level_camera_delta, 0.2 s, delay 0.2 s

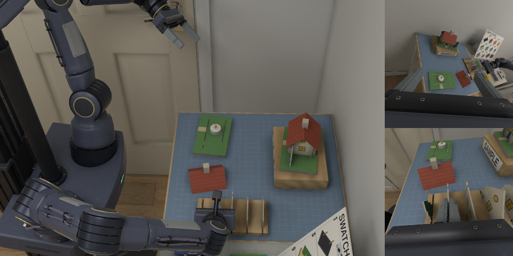R -1 1277 856, 6 58 81, 100 0 -7, 2. L -73 1042 1344, 65 48 -59, -41 -43 -80, 110. Base. Camera 2136, -4 74 68, 100 6 0

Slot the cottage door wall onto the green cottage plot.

R501479501500500500498 B500500500
